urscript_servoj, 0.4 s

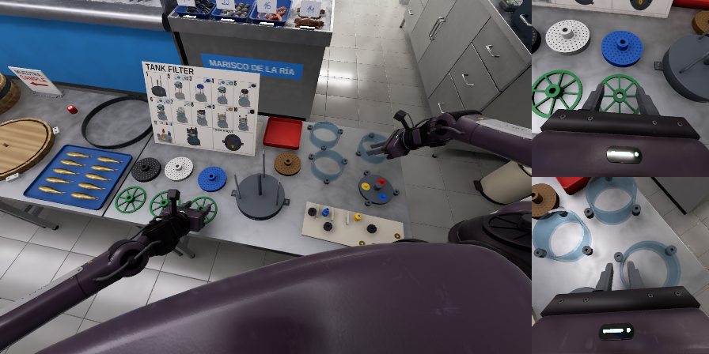R joints 46 78 -78 66 -30 28 -126, 495 -547 69, 48 31 -82, 53 -85 0, 26. L joints 28 53 -77 109 1 -36 -119, 467 104 44, 63 -32 -71, -46 -89 0, 57. Torso joints 873. Base. Head -17 58. Camera 120 -22 709, 50 -15 -85, -29 -96 0
servoj([0.7961, 1.3637, -1.3660, 1.1463, -0.5158, 0.4891, -2.1999]) # right
rq_move(196) # right
servoj([0.4878, 0.9291, -1.3513, 1.9003, 0.0245, -0.6216, -2.0853]) # left
rq_move(122) # left
set_torso([0.873])
set_base([0.000, 0.000, 0.0000])
set_head([-0.2955, 1.0176])

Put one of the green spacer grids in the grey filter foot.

servoj([0.7940, 1.3595, -1.3662, 1.1386, -0.5131, 0.4929, -2.1993]) # right
rq_move(195) # right
servoj([0.4872, 0.9248, -1.3530, 1.8951, 0.0272, -0.6208, -2.0873]) # left
rq_move(153) # left
set_base([0.000, 0.000, 0.0005])
